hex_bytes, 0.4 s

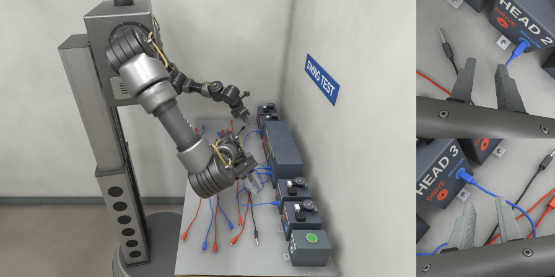R 162 724 724, 50 72 -48, -69 0 -72, 26. L 186 722 1233, 44 87 22, 44 0 -90, 26. Base. Camera 1590, -2 56 83, 100 3 0

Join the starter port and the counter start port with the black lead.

8B199D9285AD746AB2C3B8107718169307FC5E6C3B800800800
